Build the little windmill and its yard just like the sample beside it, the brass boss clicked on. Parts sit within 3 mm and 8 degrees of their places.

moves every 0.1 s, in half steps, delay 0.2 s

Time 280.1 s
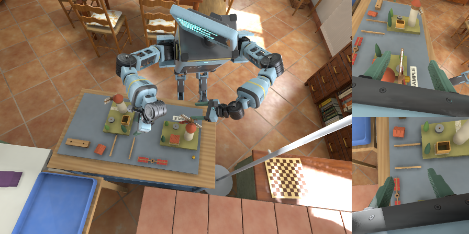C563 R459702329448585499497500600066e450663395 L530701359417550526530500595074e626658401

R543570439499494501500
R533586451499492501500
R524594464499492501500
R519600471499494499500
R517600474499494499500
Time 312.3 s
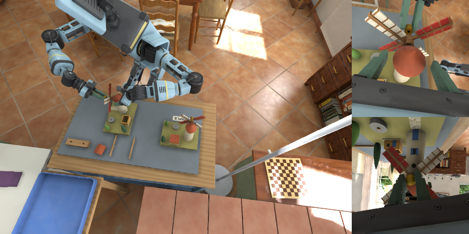C563 R399729396583550475514526596019e316693477 L416728395427563526532498595084e531694399

R508500500
R506500500
hold
hold
L500500500500502500460
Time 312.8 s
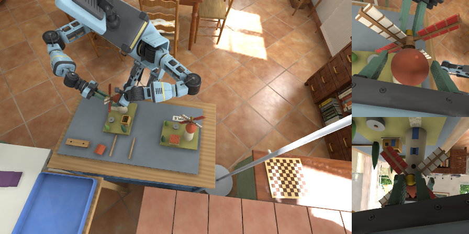C563 R401730396583550474514526595019e317693476 L414730395427563526532498595084e530694398

L500500500500502500460
L500500500500500500460
hold
hold
L500500500500500500460
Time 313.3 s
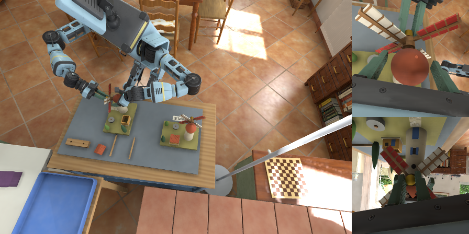C563 R401730396583550474514526595019e317693476 L414730395427563526532498595076e530694398

L500500500500500500460
L500500500500500500490
L500500500500500500490
R504500499 L500500500500500500490
R507500498
R510500498 L496500501
R511502497 L493502502501500501500
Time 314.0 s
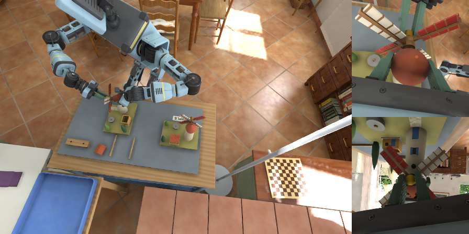C563 R401730395583549474514526595019e317693476 L414730395427563526532498595062e530694398

R516502498 L489502503
R520504497 L485504504
R523504497 L485506504
R525502497500498497500 L483508503
R525502497
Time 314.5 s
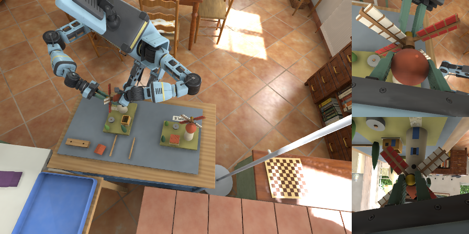C563 R402730395582550474514526595019e318692476 L414730395427563526532498595062e529694397

hold
L485508504
hold
hold
R517500500500500497500 L489506503
R511498500 L493506502
